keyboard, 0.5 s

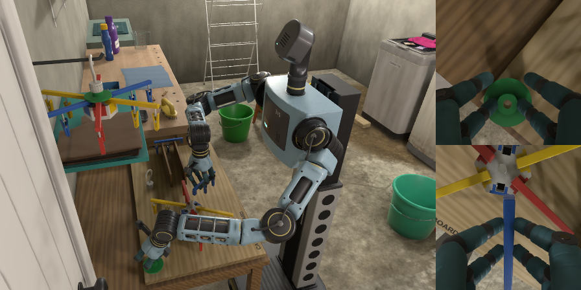R -53 806 978, 0 100 2, -85 -1 53, 6, tips 19 -10 130, 19 12 130, -19 11 131, -19 -11 131. L -207 892 704, -34 91 23, 57 0 82, 33, tips 19 25 131, 19 -24 131, -19 -20 133, -19 18 133. Base. Camera 1750, 1 54 84, 100 -1 0

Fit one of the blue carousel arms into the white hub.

R> d4 f16 s10 e5 x6
